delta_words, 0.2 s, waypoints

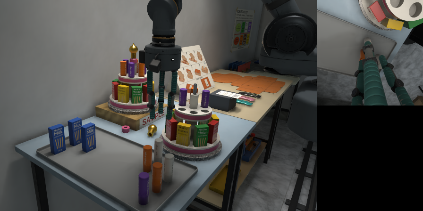R 18 278 699, 1 100 1, 87 -1 49, 42. Base. Camera 447, 1 34 94, 100 -4 0

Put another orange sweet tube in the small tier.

R left 19 down 22 near 34 tipnear 1 ccw 9 B500500500
